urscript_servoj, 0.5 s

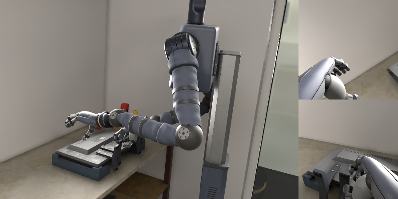R joints -24 3 -20 95 -14 -12 49, 377 -36 119, 30 52 -80, 95 -21 22, 16, tips 17 25 107, 17 69 108, 6 43 74, -10 40 66, -22 39 59. L joints -22 34 -8 120 -5 -22 35, 469 252 290, 56 -9 -82, -81 14 -57, 66, tips 15 -6 124, 21 -87 126, 4 -88 126, -13 -88 121, -27 -88 109. Torso joints 928. Base. Camera -106 1397 794, 23 -94 -27, -97 -25 7
servoj([-0.4247, 0.0503, -0.3510, 1.6665, -0.2401, -0.2152, 0.8537]) # right
rq_move(213) # right
set_thumb([0.017, 0.025, 0.107]) # right
set_index([0.017, 0.069, 0.108]) # right
set_middle([0.006, 0.043, 0.074]) # right
set_ring([-0.010, 0.040, 0.066]) # right
set_little([-0.022, 0.039, 0.059]) # right
servoj([-0.3797, 0.5993, -0.1356, 2.0986, -0.0879, -0.3911, 0.6038]) # left
rq_move(79) # left
set_thumb([0.015, -0.006, 0.124]) # left
set_index([0.021, -0.087, 0.126]) # left
set_middle([0.004, -0.088, 0.126]) # left
set_ring([-0.013, -0.088, 0.121]) # left
set_little([-0.027, -0.088, 0.109]) # left
set_torso([0.928])
set_base([0.000, 0.000, 0.0000])

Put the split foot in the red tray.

servoj([-0.4227, 0.0446, -0.3499, 1.6601, -0.2434, -0.2125, 0.8517]) # right
rq_move(228) # right
set_thumb([0.017, 0.030, 0.107]) # right
set_index([0.017, 0.064, 0.108]) # right
set_little([-0.021, 0.039, 0.059]) # right
rq_move(77) # left
set_index([0.021, -0.088, 0.126]) # left
set_ring([-0.013, -0.087, 0.122]) # left
set_little([-0.027, -0.090, 0.109]) # left
set_base([0.000, 0.000, 0.0006])
